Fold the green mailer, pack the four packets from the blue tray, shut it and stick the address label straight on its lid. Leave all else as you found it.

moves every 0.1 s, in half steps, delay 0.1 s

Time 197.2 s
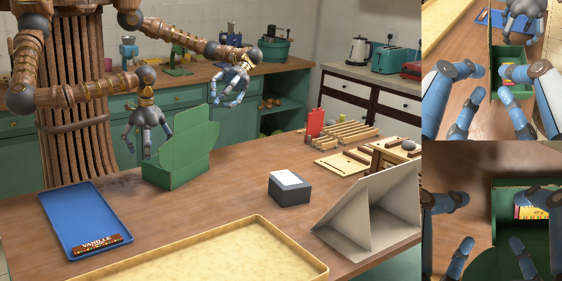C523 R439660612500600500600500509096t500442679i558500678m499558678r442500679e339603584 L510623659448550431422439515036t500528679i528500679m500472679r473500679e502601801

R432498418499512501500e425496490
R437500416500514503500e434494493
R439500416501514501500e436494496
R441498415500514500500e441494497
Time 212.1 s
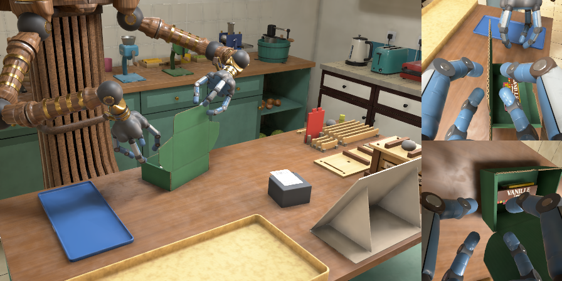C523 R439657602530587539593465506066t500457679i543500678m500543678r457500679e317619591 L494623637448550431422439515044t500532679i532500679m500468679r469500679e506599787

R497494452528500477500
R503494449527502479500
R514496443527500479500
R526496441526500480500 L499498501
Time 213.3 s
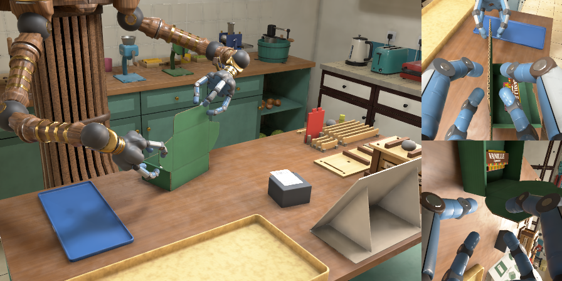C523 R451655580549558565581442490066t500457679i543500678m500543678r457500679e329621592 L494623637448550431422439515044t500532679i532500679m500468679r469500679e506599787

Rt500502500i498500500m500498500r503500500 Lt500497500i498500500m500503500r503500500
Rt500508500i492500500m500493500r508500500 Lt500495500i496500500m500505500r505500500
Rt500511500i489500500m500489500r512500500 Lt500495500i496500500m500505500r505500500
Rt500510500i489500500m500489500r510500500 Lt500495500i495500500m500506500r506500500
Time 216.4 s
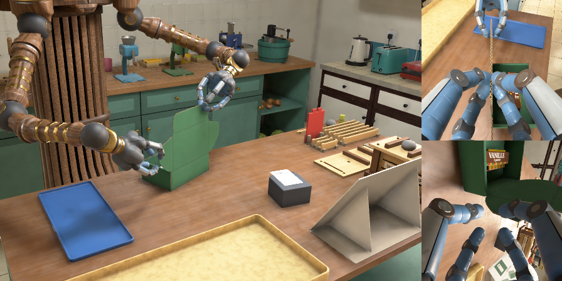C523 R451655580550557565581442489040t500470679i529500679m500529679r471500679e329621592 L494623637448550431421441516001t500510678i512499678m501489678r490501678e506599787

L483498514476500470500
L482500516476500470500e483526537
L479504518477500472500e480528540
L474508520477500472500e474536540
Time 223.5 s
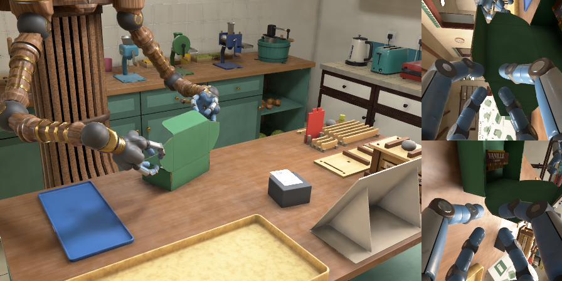C523 R452655581550557565581442489040t500470679i529500679m500529679r471500679e329621592 L494642663487505401425565513035t500529679i530500679m498474678r470500679e450649822

L538498538523520497500
L534500526523524492500
L530500516521526487500
L525502511521526485500
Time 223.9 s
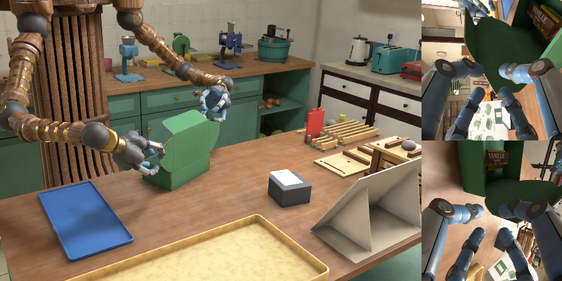C523 R452655581550558565581442489040t500470679i529500679m500529679r471500679e329621592 L502642671472522406431563535039t500529679i530500679m500470679r470500679e465636826

L523502509521524485500
L523502506520524486500e578430471
L525506503518526484500
L525508500520526483500
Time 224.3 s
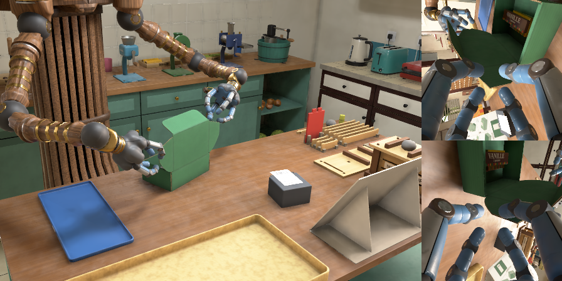C523 R452655581550558565581442489040t500470679i529500679m500529679r471500679e329621592 L507644673459539418447563557039t500529679i530500679m500470679r470500679e482621822

L528512497520524483500
L533518490520522483500
L530524482516518487500
L520530472e530484439
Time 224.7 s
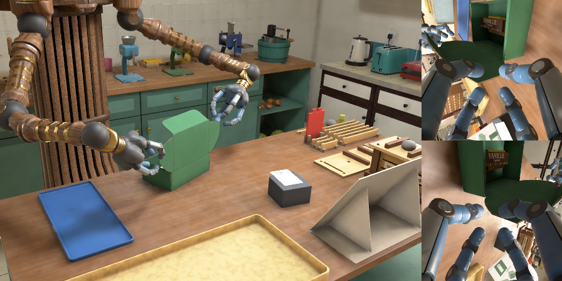C523 R452655581550558565581442489040t500470679i529500679m500529679r471500679e329621592 L514648672450555433466559573039t500529679i530500679m500470679r470500679e495609812

L509530469503502497500
L501524476
L499514487
hold
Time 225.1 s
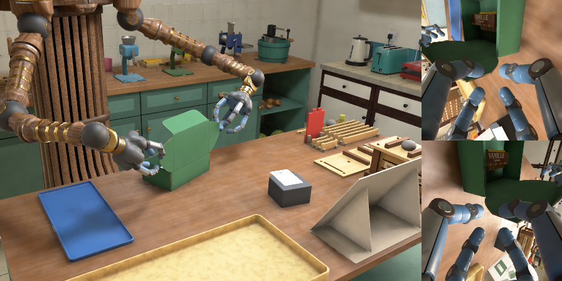C523 R452655581550558565581442489040t500470679i529500679m500529679r471500679e329621592 L516655666449557436469558576039t500529679i530500679m500470679r470500679e499607802

hold
hold
R518500527t500505500i495500500m500495500r505500500 L477498474t500495500i494500500m500505500r506500500
R537498551 L458498449e507502467
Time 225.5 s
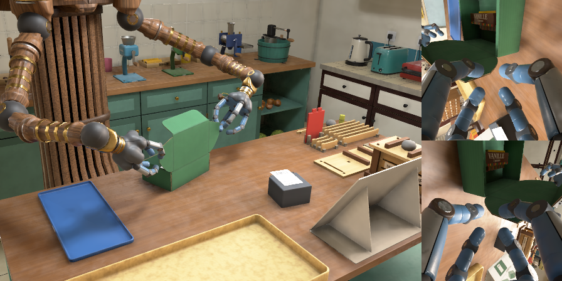C523 R452655581550558565581442489039t500470679i529500679m500529679r471500679e329621592 L516655665450558435469558575039t500529679i530500679m500470679r470500679e499608802

R539498554t500505500i494500500m500495500r505500500 L456498445499498499500t500495500i494500500m500505500r506500500e509500466
R530498541t500505500i494500500m500495500r505500500 L468498459t500495500i494500499m500505500r506500499
R515498524t500505500i494500500m500495500r505500500 L479498479t500495500i494500500m500505500r506500500
Rt500505500i494500500m500494500r505500500 Lt500495500i494500500m500505500r506500500
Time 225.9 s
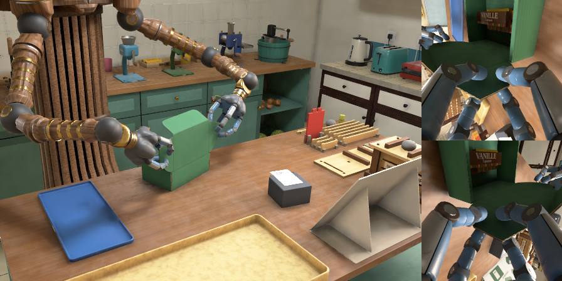C523 R460655591550558565581442490026t500477679i522500679m500523679r477500679e332624594 L508655654451558435469558575026t500522679i522500679m500476679r478500679e500608797

R497498503t500505500i494500500m500494500r505500500 Lt500495500i495500500m500506500r506500500
Rt500505500i494500500m500494500r505500500 Lt500495500i494500500m500506500r506500500
Rt500505500i494500500m500494500r506500500 Lt500495500i494500500m500506500r507500499
Rt500505500i493500499m500494499r506500499 Lt500495500i494500500m500506500r507500499
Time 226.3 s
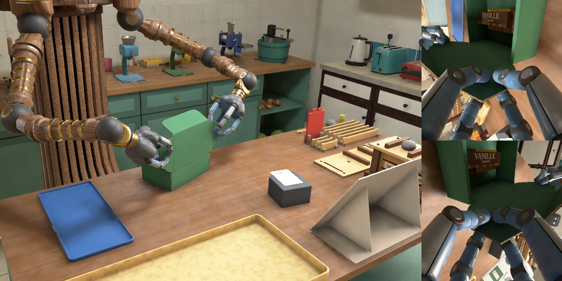C523 R460655592550558565581442489013t500484679i515500680m500516680r483500679e332624595 L507655654451557435468558575013t500516679i516500680m500483679r484500680e500608796

R499498501t500505500i493500499m500493499r506500499 Lt500495500i493500499m500506499r502500499
R497498503500502500500t500501499i496501498m500497498r503500498 L496498501500498500500t500495497i491500495m500509495r509500495
R494500506500516500500t500511493i481501488m501482489r517500489 L493498504500484500500t500484489i476500483m500524483r525500483
R490500510500530500500t500521485i467501475m501468476r532500477e449534522 L487500507500470500500t500475481i464500470m501536471r539501470
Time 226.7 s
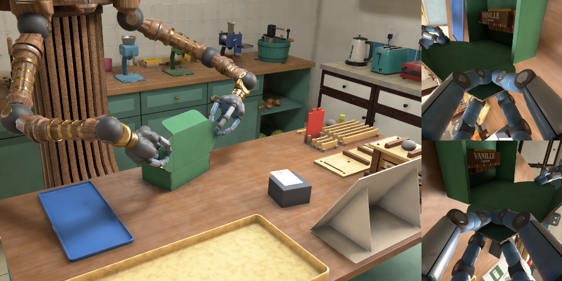C523 R460655592553558562580442485005t500487678i512499680m499512679r487501678e330626596 L507655654454557432465558573004t500512678i511500679m499488678r487499679e499609799

R484498513500536500500t500527480i459501465m501460467r539499468 L484498513500462500500t500473480i461500467m501538468r541501467
R484496513500538500500i460501466m501461468r538499469 L484496513500462500500t500475481m501537470e486492557
R487496510500540500500t500525482m501462469 L487496510500462500500r539502468
R487498510500540500500i461502467r537498470 L486498508500460500500i462499469
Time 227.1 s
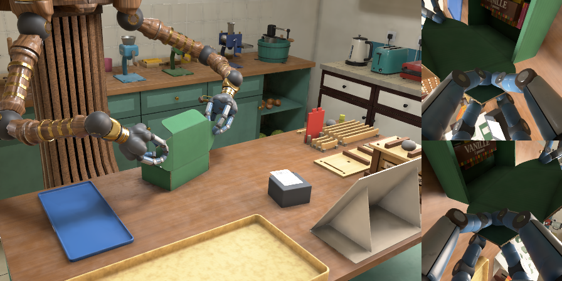C523 R458655594568558545573443464001t500489677i510499678m499511678r488501677e317636604 L504655655474558423446558561001t500510677i510501678m500489677r489499678e496608811

R489498511500538497500 L486498508500462500500r539503468
R489496511500536497500 L486496508499464499500
R489496514500536500500 L482496507499464499500
R490498516500536500500e481540552 L482498507500464500500
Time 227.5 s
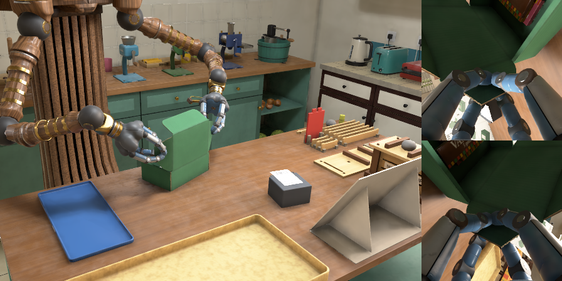C523 R457655596577557528562442447001t500489677i510499678m499511678r488501677e311644613 L502655656493558419433558547001t500510677i511501678m500489677r489498678e494607816

R490498516500536500500 L482498504500462500500
R491496517500538500500 L482498501500460500500
R493496518500540500500 L480496500500460500500t500476482i462497468r539504468
R494498520500540500500 L480498500500460497500
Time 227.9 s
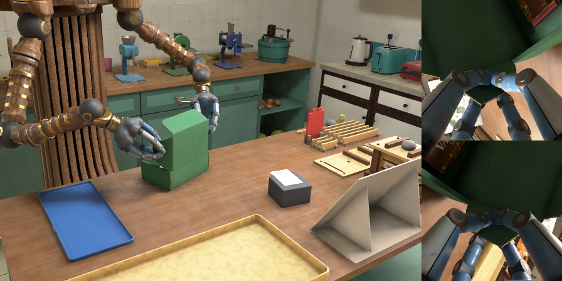C523 R456655599582558506546442432001t500489677i510498678m499511678r488501677e308653626 L499655657515558420422557527001t500510677i511501678m500489677r489498678e481626817

R496498521500540500500 L480498497500458497500
R497496520500540500500 L482498496500458500500
R500498520500540500500i460504466r537496470 L480498494500460500500
R501498518497540500500e545530591 L480498491501460499500
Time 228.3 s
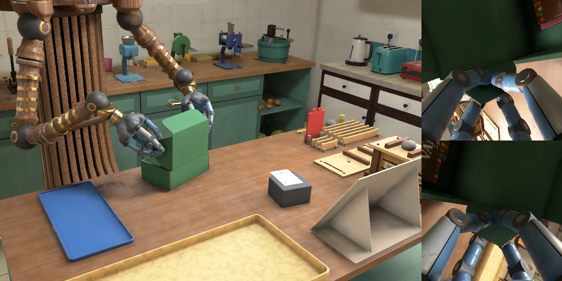C523 R455655603580558483525443422001t500489677i511498678m500510678r488501677e313663646 L495655656537558427418557503001t500510677i511501678m500489677r489498678e464646807

R500496517497536500500e541522578 L482498493500464497500i462496468r539505468
R500496514500528500500e535514561 L486498494500470497500
R500498508500518500500 L492498497501482499500
L496498501500492500500
